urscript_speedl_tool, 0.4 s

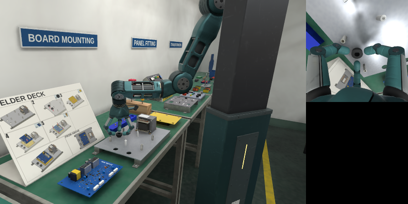R -137 429 931, 0 100 0, 11 0 -99, 40, tips 0 -29 137, 24 14 136, -25 14 136. Base. Camera 1270, 2 27 96, 100 -6 0

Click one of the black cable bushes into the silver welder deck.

speedl(in_tool([-0.001, 0.002, 0.010, 0.00, 0.00, 0.00]), a=5)
rq_move(190)
set_thumb([0.000, 0.006, 0.001])
set_index([-0.005, -0.003, 0.000])
set_middle([0.005, -0.003, 0.000])
set_base([0.000, 0.000, 0.000])
